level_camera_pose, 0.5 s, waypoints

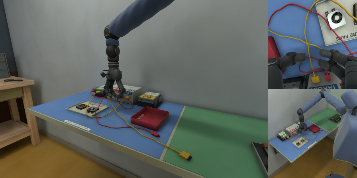R -103 256 748, 5 100 -7, -67 8 74, 31, tips 0 -27 159, 15 26 160, -15 26 160. Base. Camera 332, 0 26 97, 100 -2 0
R474564437505600493433508574031t500500500i500500500m500500500 B500500500

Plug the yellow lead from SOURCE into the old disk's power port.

R501566401500600496486504599031
